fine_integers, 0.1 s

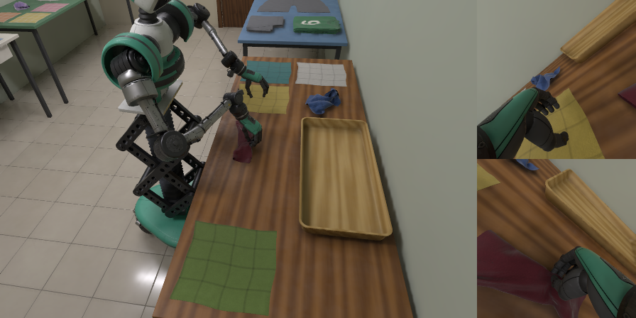R 403 -56 813, -22 0 -98, 98 1 -22, 0, tips 16 45 120, 21 59 124, 4 58 123, -13 59 122, -28 61 109. L 401 257 857, 17 1 -99, -99 0 -17, 49, tips 15 -15 124, 21 -79 125, 4 -79 125, -13 -80 122, -27 -81 110. Base. Camera 566 -1150 1680, -14 74 -66, 99 16 -3
40350,-5569,81335,-20972,-21156,2282,0,1644,4528,11959,2081,5887,12371,427,5839,12312,-1270,5882,12191,-2763,6066,10942,40078,25705,85658,-21326,21250,-1796,4933,1480,-1459,12419,2105,-7876,12510,360,-7907,12485,-1278,-7955,12175,-2745,-8124,10959,0,0,0

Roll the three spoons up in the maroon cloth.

40139,-5597,81404,-20969,-21156,2291,0,1744,5828,11359,1981,4688,11971,427,5439,12212,-1270,5654,12191,-2764,5849,10942,40073,25703,85689,-21326,21250,-1796,4967,1490,-1433,12419,2102,-7897,12512,364,-7915,12481,-1273,-7947,12178,-2739,-8144,10956,0,-2,0
